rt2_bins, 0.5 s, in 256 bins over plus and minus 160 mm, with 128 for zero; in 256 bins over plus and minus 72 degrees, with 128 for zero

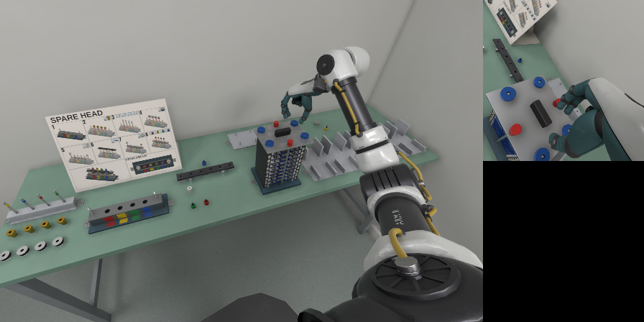R 521 -481 302, 1 1 -100, 94 35 1, 38, tips 15 20 124, 24 73 126, 6 73 126, -10 40 66, -21 39 59. Base. Head -28 45. Camera 67 -44 713, 62 -33 -71, -47 -88 0

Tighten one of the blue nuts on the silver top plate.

0 124 160 124 127 129 143 155 128 128 128 128 128 128 128 128 128 128 128 128 128 128 128 128 128 128 128 128
